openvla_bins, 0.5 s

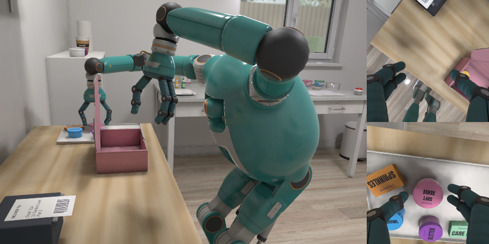R -375 -1 1302, -4 96 26, 93 -7 37, 71, tips 0 -45 146, 12 44 146, -12 44 147. L -87 -23 751, -24 96 10, -74 -25 62, 81, tips 0 50 146, 12 -49 147, -12 -49 147. Base. Camera 402, 4 -96 -27

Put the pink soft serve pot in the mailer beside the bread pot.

127 136 130 128 128 128 135 128 131 128 128 125 128 128 125 128 128 128 128 128 128 128 164 128 128 128 128 128 128 128 128 128 128 128 128
